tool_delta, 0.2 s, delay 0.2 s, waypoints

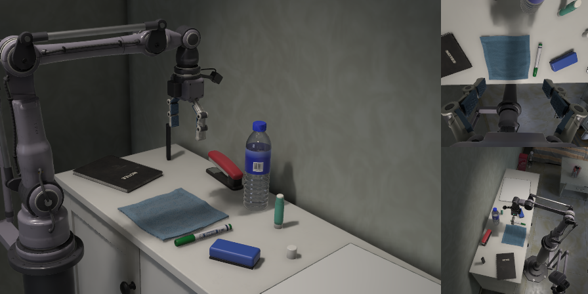R -70 532 1441, 0 100 0, 59 0 -81, 106. Camera 766, 1 37 93, 100 -2 0

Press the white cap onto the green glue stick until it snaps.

R527580532500500510444
